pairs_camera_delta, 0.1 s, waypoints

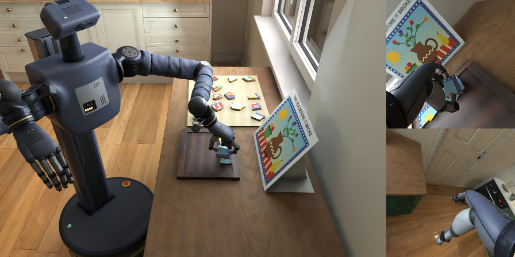R -357 109 814, 1 79 61, 77 39 -51, 96, tips 15 -12 123, 21 106 124, 4 106 125, -13 107 122, -28 104 102. L 119 96 1240, 2 80 60, -97 -14 22, 28, tips 16 -19 107, 16 -80 111, 6 -45 63, -10 -42 56, -22 -41 51. Base. Camera 891, -1 -79 -61

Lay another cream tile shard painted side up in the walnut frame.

R: position x=+0 y=-1 z=+1 | L: position x=+4 y=+18 z=-13 rotation rx=+0.2 ry=-3.6 rz=-3.2 grip=-16 thumb thumb_x=+0 thumb_y=-6 thumb_z=-2 index index_x=+0 index_y=+7 index_z=-1 middle middle_x=+0 middle_y=+0 middle_z=+0 ring ring_x=+0 ring_y=+0 ring_z=+0 little little_x=+1 little_y=+2 little_z=+2 | base forward=+0 left=+0 turn_left=-0.1
